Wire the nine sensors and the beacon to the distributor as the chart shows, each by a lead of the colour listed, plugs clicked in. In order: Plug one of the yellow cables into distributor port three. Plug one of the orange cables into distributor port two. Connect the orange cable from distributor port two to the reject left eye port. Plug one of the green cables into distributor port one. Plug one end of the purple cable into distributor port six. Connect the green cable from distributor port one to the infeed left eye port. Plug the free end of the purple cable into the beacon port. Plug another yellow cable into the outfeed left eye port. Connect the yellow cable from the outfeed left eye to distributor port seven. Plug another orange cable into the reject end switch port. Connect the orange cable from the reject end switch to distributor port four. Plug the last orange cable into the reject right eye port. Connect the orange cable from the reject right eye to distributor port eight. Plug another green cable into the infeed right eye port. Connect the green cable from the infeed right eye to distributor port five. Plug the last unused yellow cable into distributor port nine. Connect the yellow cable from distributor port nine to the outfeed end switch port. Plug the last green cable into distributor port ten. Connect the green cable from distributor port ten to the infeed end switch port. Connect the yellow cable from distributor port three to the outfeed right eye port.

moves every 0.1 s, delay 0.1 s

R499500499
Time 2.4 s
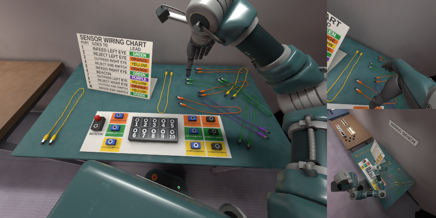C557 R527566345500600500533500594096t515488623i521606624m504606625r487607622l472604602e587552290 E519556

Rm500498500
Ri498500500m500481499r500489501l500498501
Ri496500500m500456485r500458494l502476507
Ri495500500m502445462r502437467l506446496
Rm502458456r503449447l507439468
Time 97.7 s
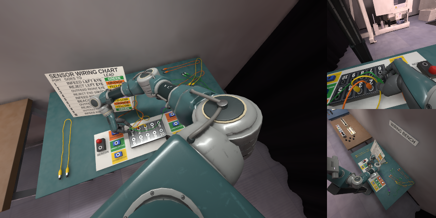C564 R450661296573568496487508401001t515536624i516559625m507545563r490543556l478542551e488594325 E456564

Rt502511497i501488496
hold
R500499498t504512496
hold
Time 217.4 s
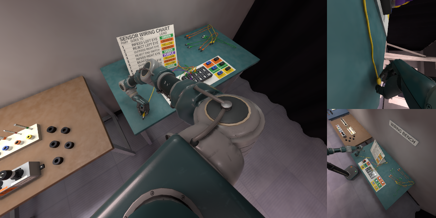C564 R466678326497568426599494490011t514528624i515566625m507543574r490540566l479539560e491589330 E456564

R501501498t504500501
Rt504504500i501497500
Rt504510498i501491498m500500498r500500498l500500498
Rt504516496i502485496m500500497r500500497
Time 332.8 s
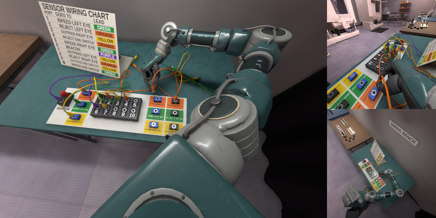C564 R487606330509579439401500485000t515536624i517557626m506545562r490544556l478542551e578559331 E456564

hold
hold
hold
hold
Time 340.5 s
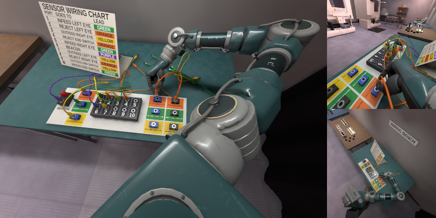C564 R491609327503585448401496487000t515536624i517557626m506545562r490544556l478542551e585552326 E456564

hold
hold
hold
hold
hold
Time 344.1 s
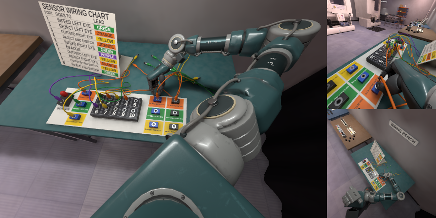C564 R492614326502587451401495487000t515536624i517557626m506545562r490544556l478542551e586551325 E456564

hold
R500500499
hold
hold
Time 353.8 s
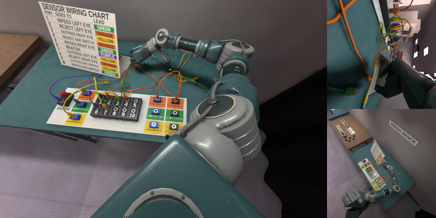C564 R458618389444563553431500427011t515528625i515566625m506543574r490540566l479539560e565573336 E456564

R502523498496495504500
R501525498496496504500
R500520499
R500511498
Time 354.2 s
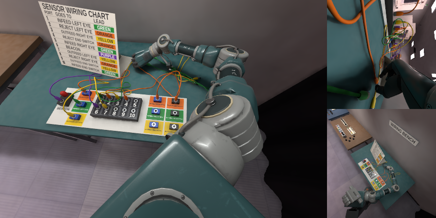C564 R458626388439563547435494424011t515528625i515566625m506543574r490540566l479539560e563579335 E456564

hold
Rt503500500
Rt504500500
Rt504503500i500498500
Rt503505500i500496500
Ri500495500
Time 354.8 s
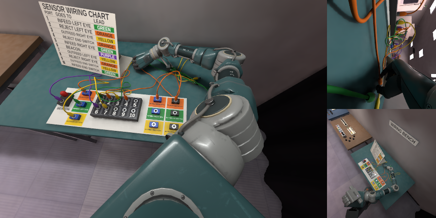C564 R458629389438563547436494424011t512529624i515566625m506543574r490540566l479539560e562580335 E456564

Rt503506500i500495500
Rt503506500i501495500
Ri501494500
Rt502502499i500498499
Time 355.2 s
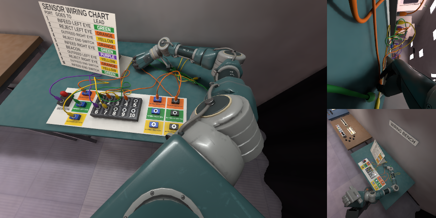C564 R458629389438563547435494424004t512533625i515561626m506543574r490540566l479539560e562580335 E456564

Rt503506498i501493498m500500499r500500499l500501499
Rt503511496i502489496m500500497r500500497l500500497
Rt503514496i502486495
Rm500500497r500500497l501500497
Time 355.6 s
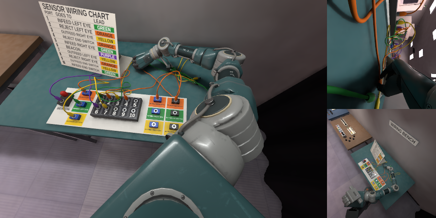C564 R458629389438563547436493424002t513534624i516560626m506544573r490540565l479539559e562580335 E456564

Rt503515495i503484494m500500497r500500497l501501497
Rt504523491i504476490m500500497r500500497
R500499498t505526489i505474488m500500497r500500497l500500498
R502493496m500500497r500500497l500500498
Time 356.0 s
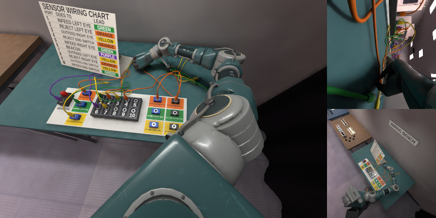C564 R458629389438563547436493424001t513536624i517559626m507544569r490540561l479540555e562580335 E456564

R506486494501500500500m500500497l500500498
R510479490503500502500t505522492i503477490m500500497r500501497l500501498
R513481485503499503500t505514495i502484494m500500497
R509488489t505511497i502488496l500501499
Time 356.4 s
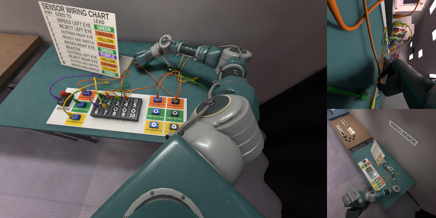C564 R460624386437561548436494424001t512536624i516559625m507544565r491540558l479540553e567576334 E456564

R503495496501500501500t505512496i502486495m500501498r499501499l500501499
R499499499t503512497i501488496
Ri501488496r499501499l500501499
Rr500502499
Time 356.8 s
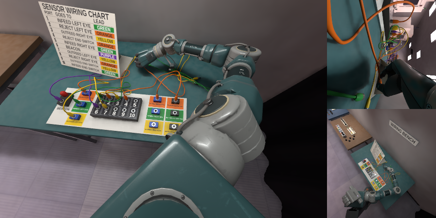C564 R463621384436559549436494423002t514535624i517559625m507545563r490541557l478541551e571574333 E456564

hold
hold
R500499499
R500496499
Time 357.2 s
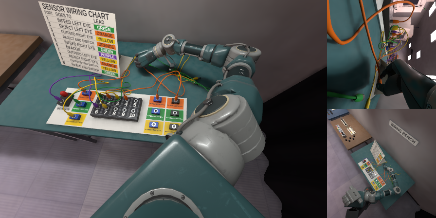C564 R463621384436559549436494423002t514535624i516559626m507545563r490543556l478542551e571574333 E456564

R500491499e499492501
R500486498e499485501
R500481498e499482500
R500477498e499480500
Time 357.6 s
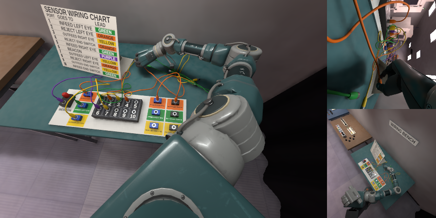C564 R463620384436559549436494423002t514535624i516559626m507545563r490543556l478542551e571574333 E456564

R500473499e500477500
R500474499e500478501
R500479499e499482500
R500480499e499482500
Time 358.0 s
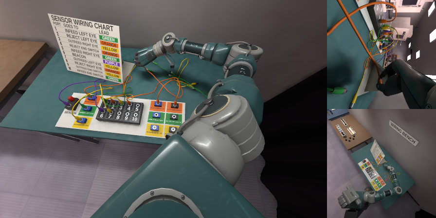C564 R463619384436559549436494423002t514535624i516559626m507545563r490543556l478542551e571573333 E456564

R500479498e499480500
R499478498e499480500
R500478498e499480500
R500476499e499479500
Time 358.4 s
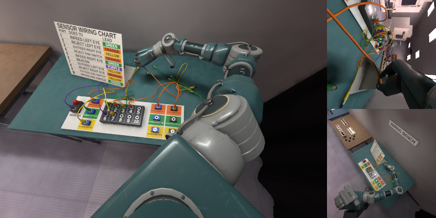C564 R462619384436559549436494423002t514535624i516559626m507545563r490543556l478542551e571574333 E456564

R500476499e499478500
R500478498e499479500
R500478498t501512496e499479500
R499477498e499479501
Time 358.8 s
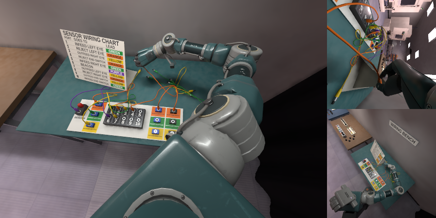C564 R463619384436559549436494423002t514535624i516559626m507545563r490543556l478542551e571574333 E456564

R499479499e499481501
R500481499e499483500
R501480498e500482500
R500482498e499483500
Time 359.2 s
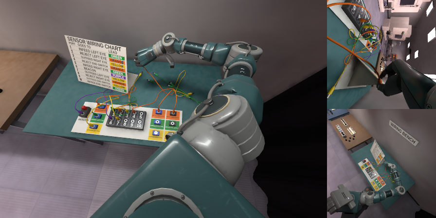C564 R462619384436559549436494423002t513535624i516559626m507545563r490543556l478542551e571574333 E456564

R500483498e499483500
R500485498e498484500
R500490498e498489500
R500495498
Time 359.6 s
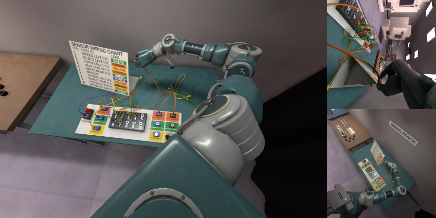C564 R463620384436559549436494423002t513535624i516559626m507545563r490543556l478542551e571574333 E456564

hold
hold
hold
hold
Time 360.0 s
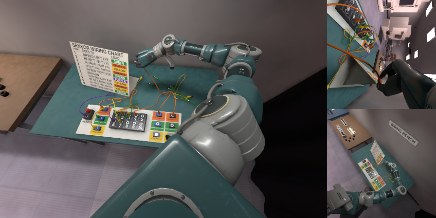C564 R463621384436559549436494423002t513535624i516559626m507545563r490543556l478542551e570574333 E456564

hold
hold
hold
hold
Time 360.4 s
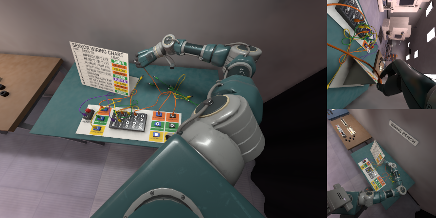C564 R463621384436559549436494423002t513535624i516559626m507545563r490543556l478542551e571573333 E456564

hold
hold
R500499498500501500500
R500496493497507499500
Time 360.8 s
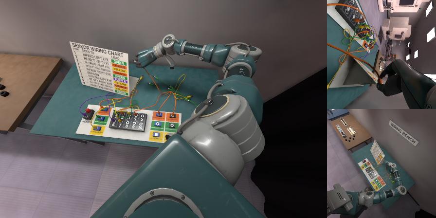C564 R463621384436559549436494424002t513535624i516559626m507545563r490543556l478542551e571573333 E456564

R501492487494513498500
R502487483491516500500
R502485481488516502500
R502486481486516505500
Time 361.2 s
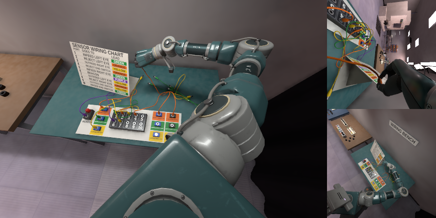C564 R464617379446565554422487438002t513535624i516559626m507545563r490543556l478542551e575568332 E456564

R503487482486516508500
R505487483488517509500
R506488483490517509500
R504490486494513507500
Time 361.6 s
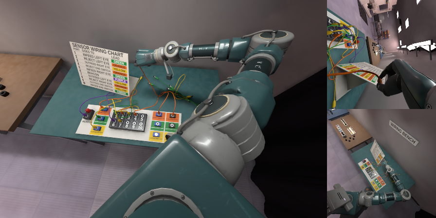C564 R466612372452570553413467464002t513535624i516559626m507545563r490543556l478542551e581560328 E456564

R502494491497509503500
R500496494498508501500
R500495495499508500500
R501495493498508500500
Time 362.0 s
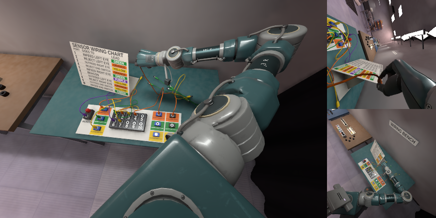C564 R468610369456570557410461479002t513535624i516559626m507545563r490543556l478542551e584555327 E456564

R501495492497509500500
R499495490496514499500
R497495488494519496500
R494497487492521494500t502513496i502487495e487511511
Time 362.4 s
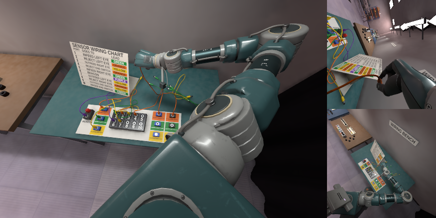C564 R469609366468574560408462498002t513535624i516559626m507545563r490543556l478542551e584555327 E456564

R491500486490520494500t502514496i502486495e479514515
R488501487489519494500t503517494i503483493e472517518
R486504488488518494500t504520492i503481492
R484505488486518495500t504523491i503479491
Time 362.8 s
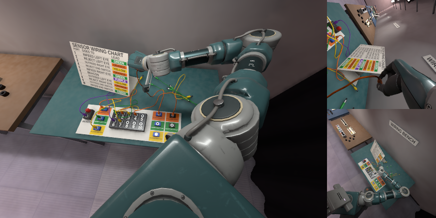C564 R466610361492585553409473531002t513535624i517558625m507545563r490543556l478542551e575561333 E456564

R483505488485518496500t505525490i504476490
R483506488485517498500t505527489i505475489
R484507488485517501500
R485508488486517504500t505522492i504479491
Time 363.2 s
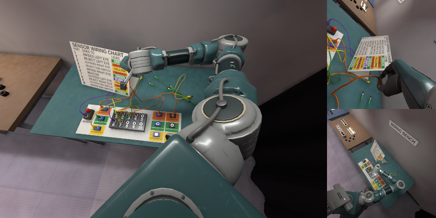C564 R459613355507594532420487558001t512535624i516558625m507545563r490543556l478542551e559569340 E456564

R485508488487517506500t504514495i502487495
R486509488487517508500t504512496i502489496
R486509488488517510500
R487509488490517511500
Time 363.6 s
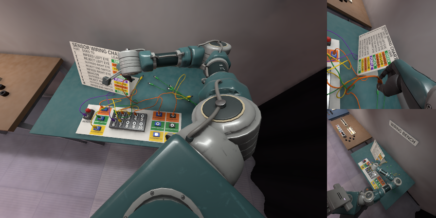C564 R453617350503599511439493579002t513534624i516559625m507545563r490543556l478542551e549575342 E456564

R488509488492517512500
R488509488493517513500e494512497
R488510487493517513500
R490512484494517513500
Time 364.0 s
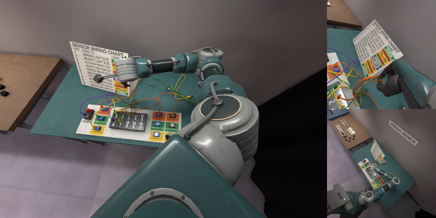C564 R447622345485599499462495593002t513534624i516559625m507545563r490543556l478542551e545582341 E456564

R493513481496518514500
R496515475497518514500
R500517469497518513500
R506520463497518512500t504513496
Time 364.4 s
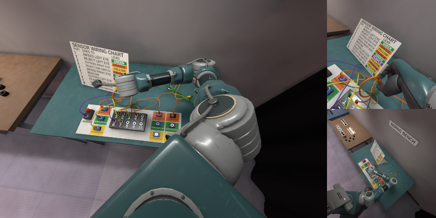C564 R443628336465594500490496599002t513534624i516559625m507545563r490543556l478542551e542591337 E456564

R510523458498517511500e497531480
R512527457499516511500t504515495i502487495e499531477
R511530461500514510500t503517494i502484494e502530475
R509533469501510510500t503513496i502488496e507524476
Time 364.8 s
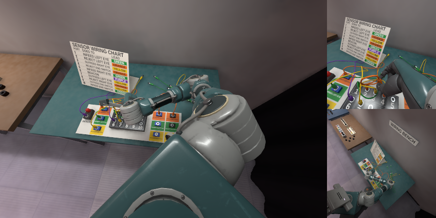C564 R447638319450586508515499599002t514534624i516559625m507545563r490543556l478542551e540605328 E456564

R507534479501506509500t502513496e511517480
R504530489501503507500e512509487
R502522495501501505500e509504493
R500511498
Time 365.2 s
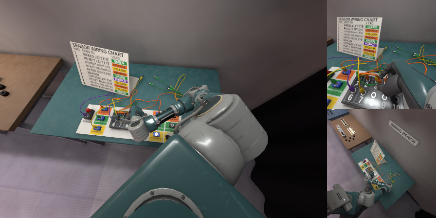C564 R449652313441580514523500597002t513535624i516559625m507545563r490543556l478542551e543613320 E456564

hold
hold
hold
hold
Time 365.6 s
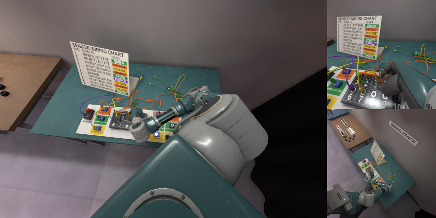C564 R449653312440579514523500597002t513535624i516559625m507545563r490543556l478542551e544614319 E456564

hold
hold
hold
hold
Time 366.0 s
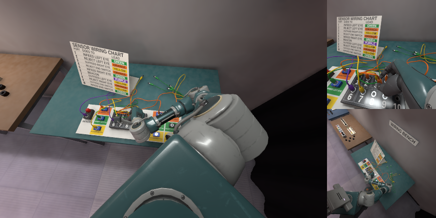C564 R449653312440579514523500597002t513535624i516559625m507545563r490543556l478542551e544614319 E456564

hold
hold
hold
hold
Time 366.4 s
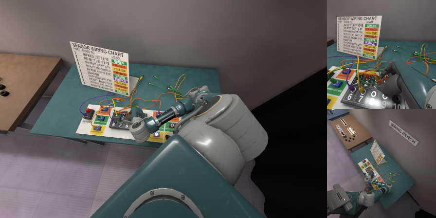C564 R449653312440579514523500597002t513535624i516559625m507545563r490543556l478542551e544614319 E456564

hold
hold
hold
hold
